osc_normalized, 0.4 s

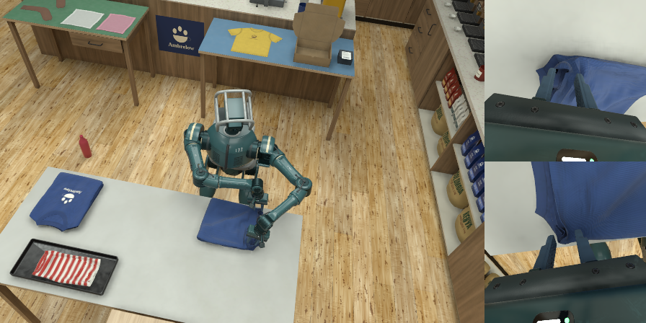R 316 226 861, 0 13 -99, -1 -99 -13, 34. L 533 227 863, 1 -23 -97, 1 -97 23, 33. Base. Camera 1532 227 2618, -66 -7 -75, -18 98 7

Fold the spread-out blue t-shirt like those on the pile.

[0.004, -0.203, 0.143, -0.032, 0.009, 0.000, 0.39, -0.028, -0.008, 0.130, 0.116, 0.004, 0.002, 0.39, 0.000, 0.000, 0.000]
